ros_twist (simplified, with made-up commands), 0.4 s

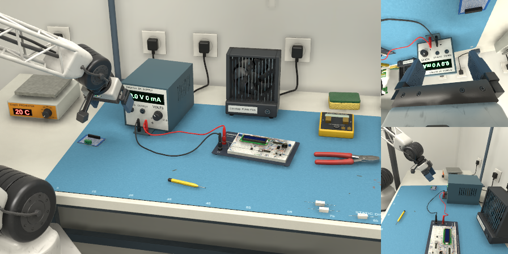R 388 201 139, 47 35 -81, -60 80 0, 94. Camera -264 -1280 908, 46 75 -47, 84 -53 -3

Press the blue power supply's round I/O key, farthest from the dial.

finished: true
